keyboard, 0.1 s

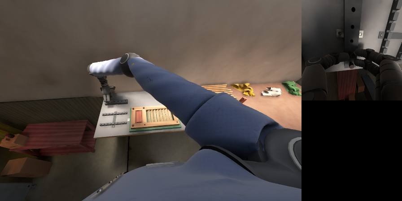R -410 791 644, 2 98 -21, 8 -21 -97, 13, tips 0 -18 159, 15 17 160, -15 17 160. Base. Head -15 50. Camera 837, 0 77 63, 100 0 0

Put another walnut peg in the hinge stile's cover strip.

> f2
